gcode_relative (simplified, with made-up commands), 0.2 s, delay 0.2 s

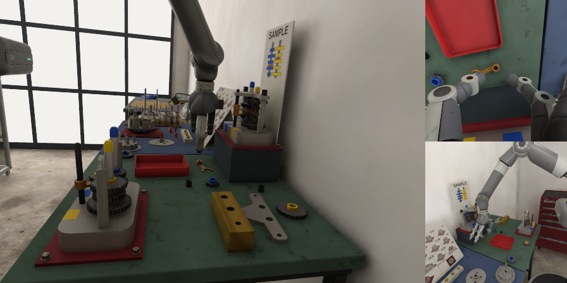R 637 64 81, 0 3 -100, 36 93 3, 39, tips 0 -33 176, 30 125 157, 0 30 178, -30 122 159. Base. Camera 356 -711 300, 37 89 -25, 93 -37 8

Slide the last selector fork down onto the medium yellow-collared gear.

G91 G1 X-0.2 Y-0.6 Z-3.9
